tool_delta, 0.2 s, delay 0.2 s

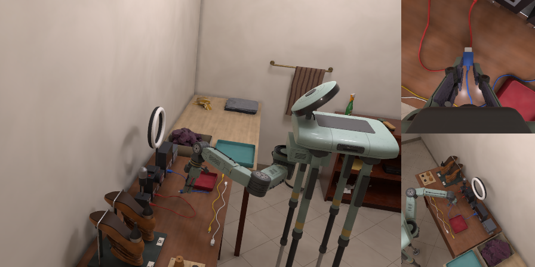R 5 1039 1541, -25 97 -8, -28 1 96, 20. Base. Camera 1921, 3 42 91, 100 -8 0

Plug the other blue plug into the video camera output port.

R564551529487501546480 B500500500
